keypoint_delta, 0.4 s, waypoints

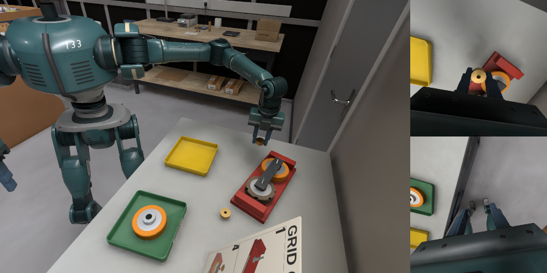R -436 377 284, -1 100 0, -97 -1 -25, 51. L 221 472 592, 0 100 1, 96 0 -28, 30. Base. Camera 583, 3 61 79, 100 -4 0

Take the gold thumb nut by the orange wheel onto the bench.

R500499500501500501501501501 L484561522470499508527499492 B500500500
